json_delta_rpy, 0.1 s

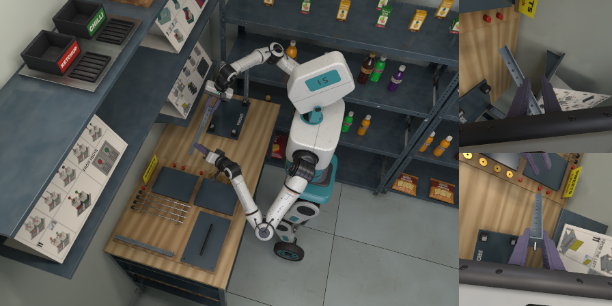R 559 21 325, 34 18 -92, 92 16 37, 24. L 554 185 246, 83 -48 -29, 50 39 78, 22. Base. Camera 89 1102 1727, 18 -52 -83, -95 -31 -1

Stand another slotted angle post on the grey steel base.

{"right": {"position": {"x": 2.2, "y": -5.3, "z": 0.9}, "rotation": {"roll": -2.0, "pitch": -0.3, "yaw": 3.6}, "grip": 0.00}}
